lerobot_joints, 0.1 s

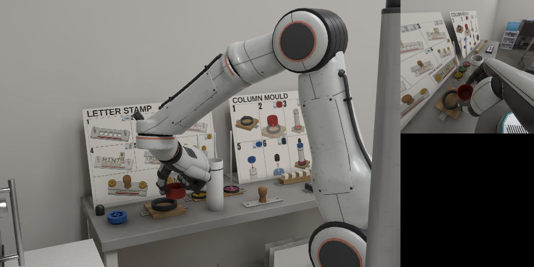R joints -8 8 117 -78 67 141, 630 -109 94, 55 -14 -82, -23 -97 0, 32, tips 21 29 176, 22 103 178, 9 63 94, -14 59 84, -31 57 76. Torso joints 465. Camera -251 672 515, 69 -69 -23, -71 -70 -2
{"j1.pos": -7.6, "j2.pos": 7.9, "j3.pos": 117.1, "j4.pos": -78.4, "j5.pos": 67.0, "j6.pos": 140.6, "grip.pos": 24, "thumb_x.pos": 21.4, "thumb_y.pos": 29.2, "thumb_z.pos": 176.2, "index_x.pos": 21.6, "index_y.pos": 102.9, "index_z.pos": 177.9, "middle_x.pos": 8.8, "middle_y.pos": 62.6, "middle_z.pos": 94.3, "ring_x.pos": -14.2, "ring_y.pos": 59.5, "ring_z.pos": 83.9, "little_x.pos": -30.5, "little_y.pos": 57.4, "little_z.pos": 75.9, "t1.pos": 464.5}

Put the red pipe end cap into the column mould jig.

{"j1.pos": -7.1, "j2.pos": 11.9, "j3.pos": 113.6, "j4.pos": -78.7, "j5.pos": 66.1, "j6.pos": 141.2, "grip.pos": 12, "thumb_x.pos": 22.1, "thumb_y.pos": 34.6, "thumb_z.pos": 175.4, "index_x.pos": 21.7, "index_y.pos": 98.2, "index_z.pos": 177.3, "middle_x.pos": 8.8, "middle_y.pos": 62.6, "middle_z.pos": 94.2, "ring_x.pos": -14.7, "ring_y.pos": 59.2, "ring_z.pos": 84.4, "little_x.pos": -29.9, "little_y.pos": 57.4, "little_z.pos": 75.9, "t1.pos": 464.5}
